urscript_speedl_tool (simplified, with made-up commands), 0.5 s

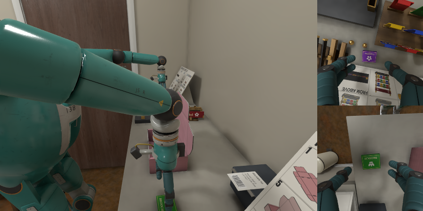R 11 351 334, -1 100 0, -10 0 99, 85, tips 0 -52 145, 12 51 146, -12 50 147. L 14 320 1178, -2 100 0, -25 -1 97, 68, tips 0 43 146, 12 -42 147, -12 -42 146. Base. Camera 425, -1 33 94, 100 2 0

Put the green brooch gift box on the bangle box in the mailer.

right: speedl(in_tool([0.000, -0.001, 0.012, -0.01, 0.00, 0.00]), a=5)
right: rq_move(81)
right: set_thumb([0.000, 0.000, 0.000])
right: set_index([0.000, 0.000, 0.000])
right: set_middle([0.000, 0.000, 0.000])
left: speedl(in_tool([0.000, 0.000, 0.000, 0.00, 0.00, 0.00]), a=5)
left: rq_move(117)
left: set_thumb([0.000, 0.000, 0.000])
left: set_index([0.000, 0.000, 0.000])
left: set_middle([0.000, 0.000, 0.000])
set_base([0.000, 0.000, 0.000])
